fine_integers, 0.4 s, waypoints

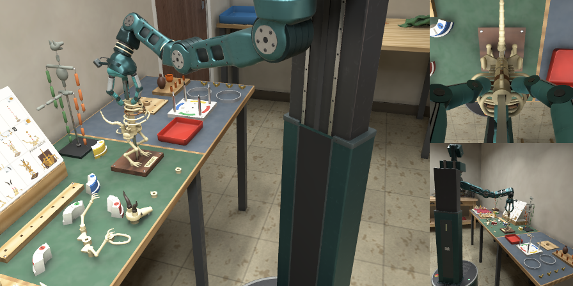R 189 -581 1036, 0 0 -100, -100 -1 0, 30, tips 0 -23 152, 20 12 153, -20 11 153. Base. Camera 753 608 1592, -53 -68 -50, -77 63 -4
18867,-58127,103614,-22288,22082,4,2957,0,-2331,15230,1995,1152,15299,-1984,1145,15275,0,0,0

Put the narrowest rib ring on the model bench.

18876,-58132,103629,-22287,22082,4,681,0,-1566,15230,1246,708,15278,-1698,1038,15278,-4,0,6
